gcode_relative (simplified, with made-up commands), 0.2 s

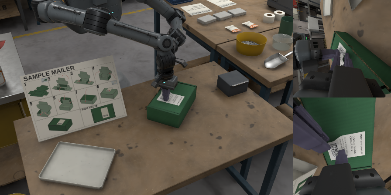R 528 59 92, 0 3 -100, 90 44 2, 0. L 471 93 111, 53 -63 -57, -37 44 -82, 16. Base. Camera 1403 -726 1002, -63 48 -61, 62 78 -2

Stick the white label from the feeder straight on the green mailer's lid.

T1 G91 G1 X0.0 Y0.0 Z0.0 A0.0 B0.0 C0.0 S0.2
T2 G91 G1 X-6.1 Y7.0 Z6.9
